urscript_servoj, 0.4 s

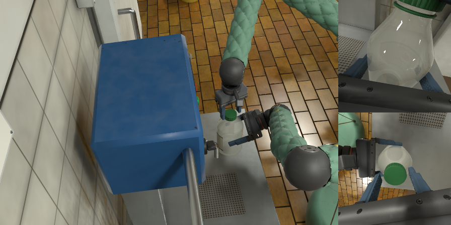R joints 124 33 -115 109 115 -76 137, 704 -69 214, 0 0 -100, 94 35 0, 60. L joints 109 15 -122 126 24 -92 125, 708 -68 93, 94 0 -34, 0 -100 0, 95. Torso joints 532. Camera 910 883 1263, 2 -69 -73, -99 8 -10
servoj([2.1594, 0.5674, -2.0129, 1.9081, 1.9994, -1.3325, 2.3919]) # right
rq_move(116) # right
servoj([1.8964, 0.2631, -2.1258, 2.1913, 0.4273, -1.6039, 2.1820]) # left
rq_move(34) # left
set_torso([0.532])

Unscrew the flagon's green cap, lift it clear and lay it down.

servoj([2.1556, 0.5666, -2.0178, 1.9091, 1.9941, -1.3260, 2.3924]) # right
servoj([1.8959, 0.2628, -2.1262, 2.1909, 0.4290, -1.6016, 2.1802]) # left
rq_move(47) # left
